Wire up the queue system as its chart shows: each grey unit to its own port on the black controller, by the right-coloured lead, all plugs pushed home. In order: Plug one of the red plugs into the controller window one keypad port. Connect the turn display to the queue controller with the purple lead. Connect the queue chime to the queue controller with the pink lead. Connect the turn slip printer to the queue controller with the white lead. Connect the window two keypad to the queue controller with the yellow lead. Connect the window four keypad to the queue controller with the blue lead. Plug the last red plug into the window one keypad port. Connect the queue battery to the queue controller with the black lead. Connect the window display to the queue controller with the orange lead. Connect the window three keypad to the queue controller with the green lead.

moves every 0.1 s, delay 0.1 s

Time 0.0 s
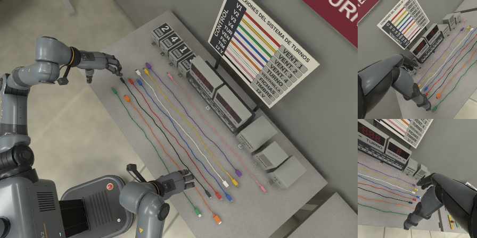C572 R495714258501600499594500534096t517487622i529606624m506607625r482607621e463691165 L429700356500600500406500467096t517513622i529394623m506393625r482393621e338711350

hold
B500500506
B500500520
L499500500 B500500539
R498500503 L498500502 B500500554
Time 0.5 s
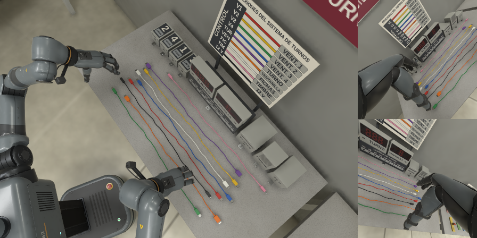C572 R494714263500600500593500537096t517487622i529606624m506607625r482607621e464691167 L424700358500600500407500463096t517513622i529394623m506393625r482393621e335711349

L497501503 B500500561
B500500559
R500499499 B500500550
B500500534
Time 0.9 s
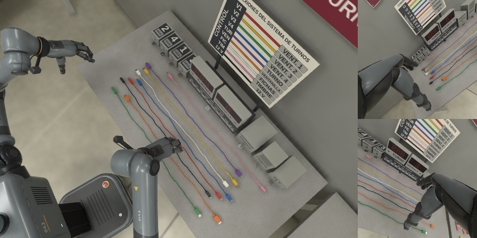C572 R483714288501600499585500553096t517487622i529606624m506607625r482607621e471691187 L398700369500600500415500448096t517513622i529394623m506393625r482393621e313712344

L502499498 B500500514
R502500497 L503499498 B506500501
B517500497
B530500499
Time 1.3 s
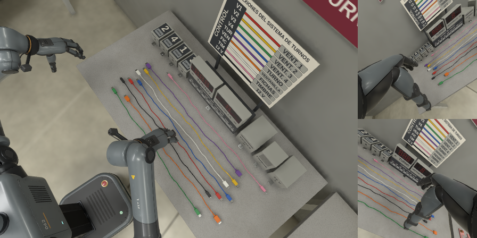C572 R481714293501600500583499556096t517487622i529606624m506607625r482607621e474691195 L393699371501600500417501444096t517513622i529394623m506393625r482393621e306711342

B541500500
B550500500
B557500500
B561500501
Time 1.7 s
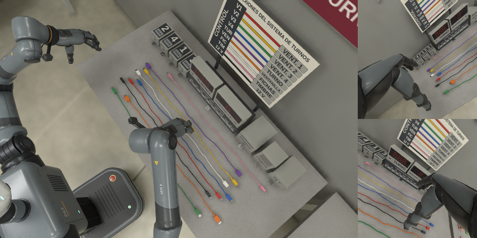C572 R497714304501600500583499556096t517487622i529606624m506607625r482607621e487691204 L409700382500600500417500444096t517513622i529394623m506393625r482393621e320711352

R501500500 B563500501
B561500501
B556500501
B549500500
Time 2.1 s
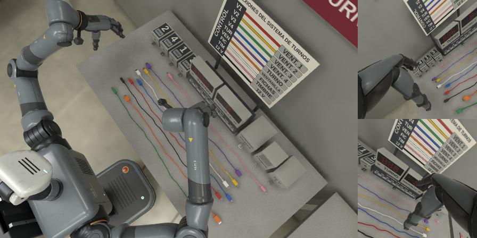C572 R520715320501600500583500556096t517487622i529606624m506607625r482607621e510691220 L432700398500600500417500444096t517513622i529394623m506393625r482393621e342711367

B539500500
B527500500
B515500500
B505500504
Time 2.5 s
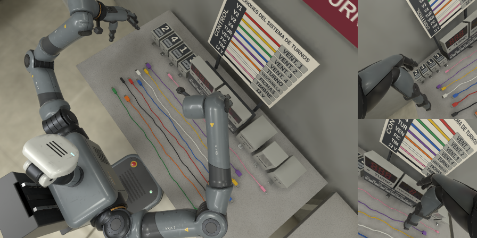C572 R533715329500600499583500556096t517487622i529606623m506607625r482607621e524691230 L445700406500600500417500444096t517513622i529394623m506393625r482393621e356711377

B500500513
B499500521
B499500518
hold
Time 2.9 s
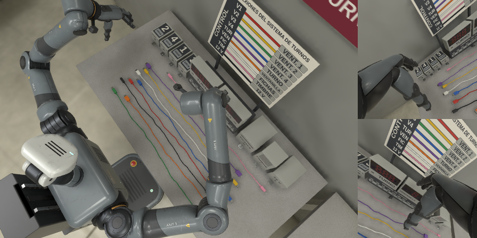C572 R529714333501600500580499560096t517487622i529606623m506607625r482607621e526691234 L438699407500600500420500441096t517513622i529394623m506393625r482393621e354711376

hold
hold
hold
hold
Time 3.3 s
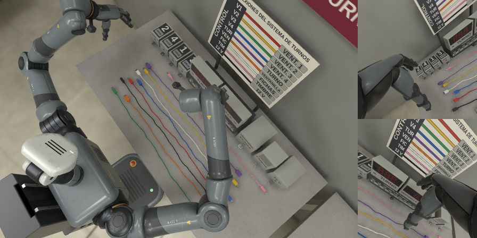C572 R529714334501600500580500560096t517487622i529606623m506607625r482607621e526691236 L437700408500600500420500440096t517513622i529394623m506393625r482393621e352711375

hold
hold
hold
hold
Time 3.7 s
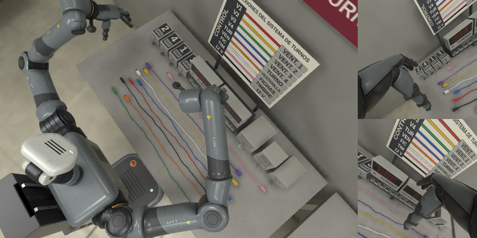C572 R529714334501600500580500560096t517487622i529606623m506607625r482607621e526691236 L437700408500600500420500440096t517513622i529394623m506393625r482393621e352711375

R500498500 L500498500
R500493500e500493500 L500493500e500493500
R500486500e500485500 L500486500e500486500
R500479499e500480500 L499479499e500480500
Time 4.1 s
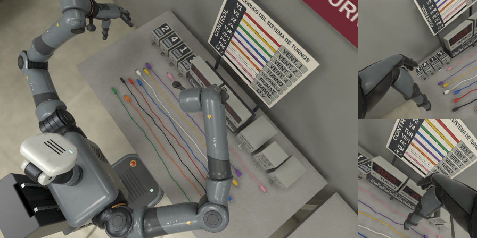C572 R529712334501600500580500560096t517487622i529606623m506607625r482607621e526690236 L437697408500600500420500440096t517513622i529394623m506393625r482393621e352710375

R499474499e499477501 L499474499e500475500
R499476500e499479501 L500476499e500477500
R500482500e500482500 L500481500e500482500
R501483500e501482500 L500482501e500482500
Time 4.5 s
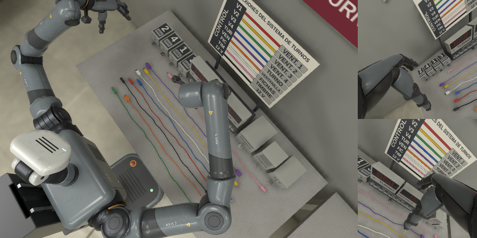C572 R529702334501600500580500560096t517487622i529606623m506607625r482607621e526681236 L437687407500600500420500440096t517513622i529394623m506393625r482393621e352700375

R501480500e500480500 L500480501e500480500
R500479500e500480500 L500480499e500480500
R500480499e500480500 L500480499e500480500
R500480499e500480500 L500479500e500480500
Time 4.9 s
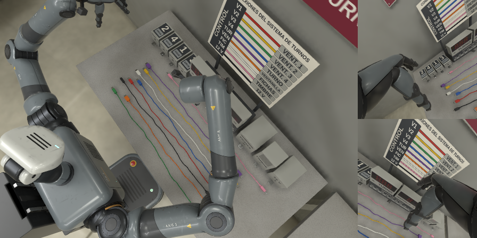C572 R529693334501600500580500560096t517487622i529606623m506607625r482607621e526672236 L437679408500600500420500440096t517513622i529394623m506393625r482393621e352692375

R500481500e500481500 L500481500e500481500
R500483500e500482500 L500483500e500483500
R500488500e501485499 L500488500e500488500
Re501491499
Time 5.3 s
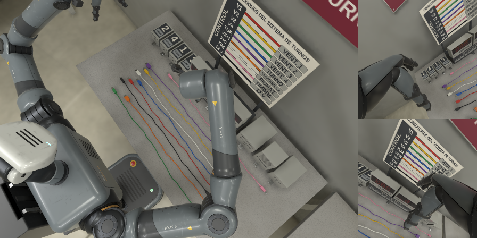C572 R529686334501600500580500560096t517487622i529606623m506607625r482607621e526664236 L437671408500600500420500440096t517513622i529394623m506393625r482393621e352683375

hold
hold
hold
hold
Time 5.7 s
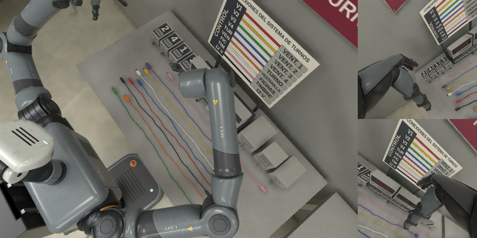C572 R529685334501600500580500560096t517487622i529606623m506607625r482607621e526662236 L437671408500600500420500440096t517513622i529394623m506393625r482393621e352682375

hold
Lm500507500r500502500
Lm500533495r502520501
Lm500556474r504551488
Li500501500m500552458r505563459
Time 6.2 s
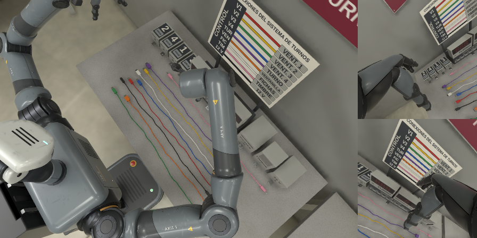C572 R529685334501600500580500560096t517487622i529606623m506607625r482607621e526662236 L437670408500600500420500440092t517513622i529394623m506414623r483405622e352682375

Lm500530460r503545449
hold
Lm500503492
Lm500501494r500500494
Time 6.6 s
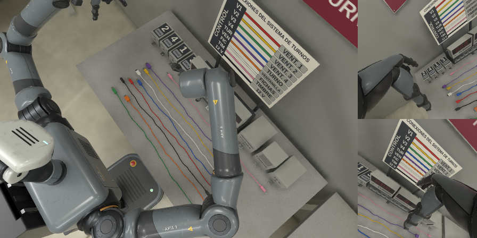C572 R529685334501600500580500560096t517487622i529606623m506607625r482607621e526662236 L437670408500600500420500440071t517513622i529395624m506456580r487460572e352682375

Lm500500496r500499496
Rm500493500r500499500
Rm500467495r502480501
Rm500444474r504448488
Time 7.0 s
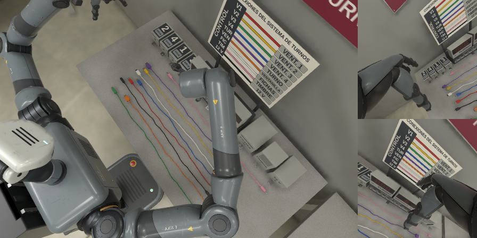C572 R529685334501600500580500560096t517487622i529606623m506603625r482606621e526662236 L437670408500600500420500440071t517513622i529395624m506456575r487460567e352682375

Ri500499500m500448458r505437459
Rm500470460r503456448
Rm500490477r501483459
hold
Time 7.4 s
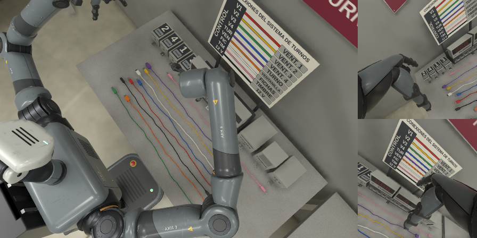C572 R529685334501600500580500560071t517487622i529605624m506545583r487540578e526662236 L437670408500600500420500440071t517513622i529395624m506456575r487459567e352682375

Rm500499494r500500494
hold
R499501501501500501500
R497503503503500502500
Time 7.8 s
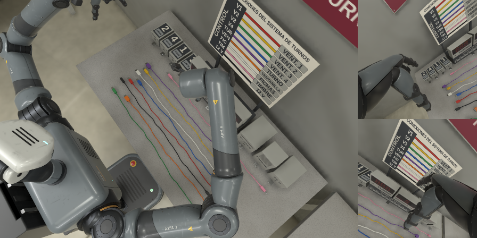C572 R529685334501600500580500560071t517487622i529605624m506544575r487540567e526662236 L437670408500600500420500440071t517513622i529395624m506456575r487459567e352682375

R494507507505500505500
R491510510507501508500
R487512514510501511500e502510498
R483514517513502514500e503514495
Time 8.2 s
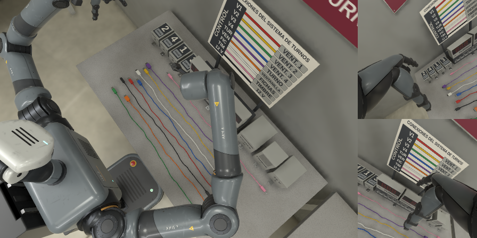C572 R525688338492599509580502560071t517487622i529605624m506544575r487540567e527665235 L437670408500600500420500440071t517513622i529395624m506456575r487459567e352682375

R480514518515503518500e503517496
R476513519517504522500e503521495
R474511520519505526500e503525493
R472508519520507531500e503528492
